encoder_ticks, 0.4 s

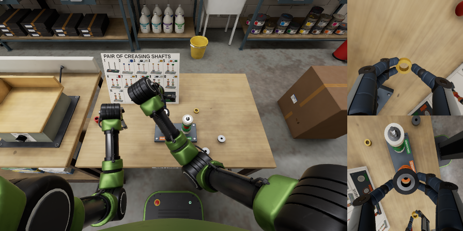R joints -42 24 103 -38 -104 -149, 502 50 239, -5 -19 -98, -98 18 1, 42, tips 0 -29 144, 12 31 146, -12 30 146. L joints 6 0 111 -13 -72 -161, 516 289 96, 1 0 -100, 91 42 1, 25, tips 0 21 145, 12 -21 146, -12 -22 146. Torso joints 706. Base. Head 0 58. Camera 102 1 857, 52 0 -85, 0 -100 0
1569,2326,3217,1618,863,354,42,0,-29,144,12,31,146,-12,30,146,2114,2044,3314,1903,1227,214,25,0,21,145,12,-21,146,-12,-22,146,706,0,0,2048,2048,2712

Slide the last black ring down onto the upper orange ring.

1568,2317,3194,1621,881,370,28,0,-10,138,12,14,142,-12,13,142,2114,2043,3315,1903,1227,214,10,0,12,142,12,-14,144,-12,-14,144,706,0,0,2048,2048,2712
